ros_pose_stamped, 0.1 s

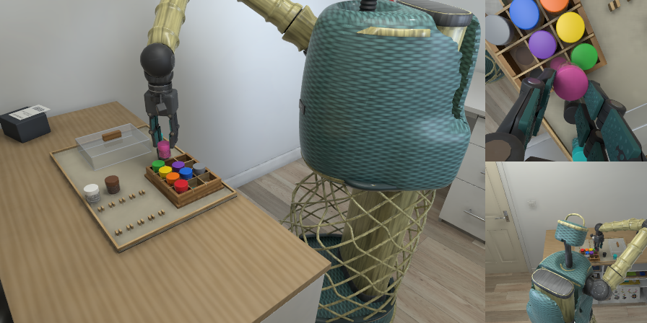R 613 43 119, 1 0 -100, 98 -20 1, 35. Base. Camera 494 992 623, -10 -84 -53, -99 11 2
pose: {position: {x: 0.6132, y: 0.0429, z: 0.1194}, orientation: {x: 0.776, y: 0.631, z: 0.005, w: 0.005}}
gripper: {position: 0.0353}
base: {forward: 0.0000, left: 0.0000, turn_left: 0.000}

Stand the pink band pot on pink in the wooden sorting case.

pose: {position: {x: 0.5975, y: 0.0403, z: 0.1180}, orientation: {x: 0.776, y: 0.630, z: 0.001, w: 0.003}}
gripper: {position: 0.0257}
